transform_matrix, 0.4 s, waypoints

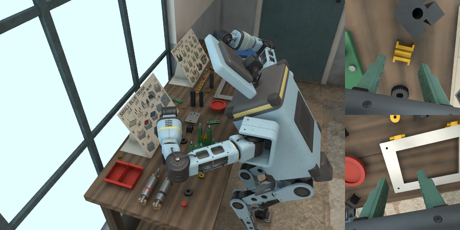R 380 -400 204, 0 0 -100, 3 -100 0, 46. L 475 213 67, -1 0 -100, 95 -32 -1, 52. Base. Camera 3 1127 1083, 35 -70 -62, -92 -39 -7
right matrix: 1.000 0.030 0.004 0.380 0.030 -1.000 0.004 -0.400 0.004 -0.004 -1.000 0.204; gripper: 0.046
left matrix: 0.324 0.946 -0.008 0.475 0.946 -0.324 0.004 0.213 0.001 -0.009 -1.000 0.067; gripper: 0.052
base: 0.000 0.000 0.000

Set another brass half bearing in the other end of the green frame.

right matrix: 1.000 0.030 0.004 0.381 0.030 -1.000 0.005 -0.400 0.004 -0.005 -1.000 0.204
left matrix: 0.325 0.946 -0.003 0.476 0.946 -0.325 -0.002 0.217 -0.002 -0.002 -1.000 0.025
